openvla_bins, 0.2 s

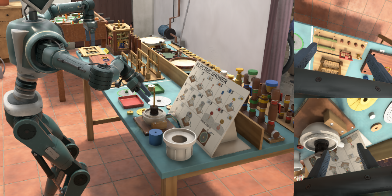R 5 -5 1674, 64 73 25, 11 -41 91, 60. L -334 -335 2085, 0 91 40, -39 -37 84, 110. Base. Camera 791, 0 -91 -41

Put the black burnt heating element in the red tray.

120 128 98 128 89 110 140 128 128 128 128 128 128 255 128 128 128
